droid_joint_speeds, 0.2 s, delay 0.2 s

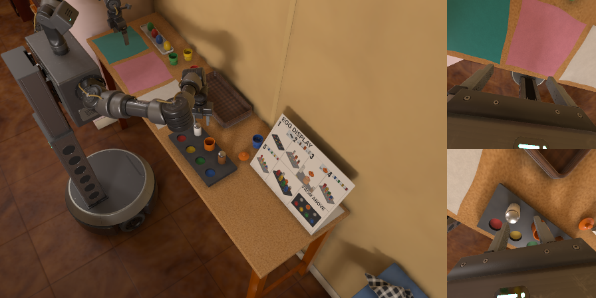R joints 125 63 -126 117 -78 11 93, 430 -439 115, 1 1 -100, 75 -66 0, 51. L joints 140 27 -124 135 -54 26 -168, 384 202 211, 0 0 -100, 0 -100 0, 110. Torso joints 675. Camera -174 -1389 1486, 35 46 -82, 80 -60 1

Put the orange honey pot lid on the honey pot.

[-0.06, 0.03, -0.10, -0.81, -0.03, 0.10, -1.36, 0.58, 0.00, 0.01, 0.00, 0.01, 0.00, 0.00, 0.00, 0.00, 0.000]
